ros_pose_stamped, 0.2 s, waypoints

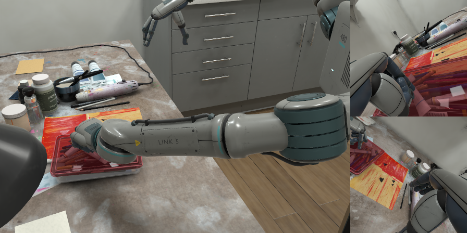R 576 -166 246, 0 0 -100, 98 22 0, 93, tips 15 -10 122, 21 103 119, 4 105 123, -13 105 119, -28 101 98. L 729 115 66, 20 -37 -91, -69 61 -40, 0, tips 21 -45 80, 18 -50 119, 6 -37 88, -9 -31 78, -19 -32 71. Camera 493 765 570, 5 -85 -53, -100 -6 0
right_pose: {position: {x: 0.5756, y: -0.1657, z: 0.2459}, orientation: {x: 0.626, y: 0.780, z: 0.000, w: 0.000}}
right_gripper: {position: 0.0931}
right_thumb: {thumb_x: 0.0148, thumb_y: -0.0097, thumb_z: 0.1220}
right_index: {index_x: 0.0213, index_y: 0.1034, index_z: 0.1191}
right_middle: {middle_x: 0.0039, middle_y: 0.1051, middle_z: 0.1229}
right_ring: {ring_x: -0.0126, ring_y: 0.1054, ring_z: 0.1195}
right_little: {little_x: -0.0284, little_y: 0.1015, little_z: 0.0984}
left_pose: {position: {x: 0.7285, y: 0.1153, z: 0.0662}, orientation: {x: -0.388, y: 0.896, z: -0.214, w: 0.019}}
left_gripper: {position: 0.0000}
left_thumb: {thumb_x: 0.0214, thumb_y: -0.0451, thumb_z: 0.0799}
left_index: {index_x: 0.0176, index_y: -0.0501, index_z: 0.1194}
left_middle: {middle_x: 0.0059, middle_y: -0.0371, middle_z: 0.0882}
left_ring: {ring_x: -0.0090, ring_y: -0.0313, ring_z: 0.0781}
left_little: {little_x: -0.0194, little_y: -0.0321, little_z: 0.0707}

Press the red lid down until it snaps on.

right_pose: {position: {x: 0.5753, y: -0.1658, z: 0.2459}, orientation: {x: 0.626, y: 0.780, z: 0.000, w: 0.000}}
left_pose: {position: {x: 0.7296, y: 0.1144, z: 0.0522}, orientation: {x: -0.388, y: 0.896, z: -0.215, w: 0.019}}
left_thumb: {thumb_x: 0.0206, thumb_y: -0.0451, thumb_z: 0.0798}
left_index: {index_x: 0.0176, index_y: -0.0495, index_z: 0.1195}
left_middle: {middle_x: 0.0057, middle_y: -0.0368, middle_z: 0.0868}
left_ring: {ring_x: -0.0090, ring_y: -0.0308, ring_z: 0.0782}
left_little: {little_x: -0.0192, little_y: -0.0320, little_z: 0.0706}
